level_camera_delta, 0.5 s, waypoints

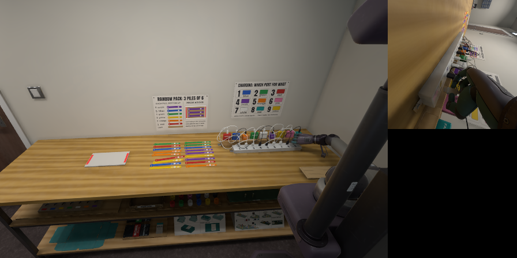R 736 762 1085, -12 50 86, -99 -5 -11, 5, tips 17 33 107, 20 60 109, 6 45 62, -10 43 55, -22 42 50. Base. Camera 823, 0 52 85, 100 0 0

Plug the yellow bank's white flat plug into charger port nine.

R500509500500500500495t501509495i501489494m500500500r500500500l500499501 B500500500
